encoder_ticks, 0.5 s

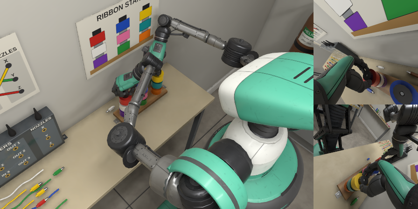R joints 74 29 -66 48 105 -97 -98, 542 -195 164, 0 0 -100, -43 90 0, 25, tips 15 26 124, 23 66 125, 6 66 124, -10 40 61, -21 40 55. L joints 67 4 -71 73 25 -110 103, 542 5 163, 0 0 -100, -65 -76 0, 26, tips 15 -26 124, 24 -68 125, 7 -67 125, -10 -40 61, -21 -40 54. Torso joints 363. Base. Camera -37 484 1081, 39 -46 -80, -71 -70 7
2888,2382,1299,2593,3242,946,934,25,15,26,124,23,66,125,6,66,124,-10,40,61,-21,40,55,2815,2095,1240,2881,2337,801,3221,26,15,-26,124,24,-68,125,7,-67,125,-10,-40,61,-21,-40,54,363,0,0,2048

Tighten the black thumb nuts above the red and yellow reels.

2795,2630,1298,3013,3129,1353,1628,11,16,38,121,22,59,123,6,63,123,-10,41,57,-21,41,51,2822,2320,1205,3108,2468,1157,2748,11,15,-40,121,23,-62,124,6,-60,123,-10,-42,57,-21,-40,52,362,0,0,2048
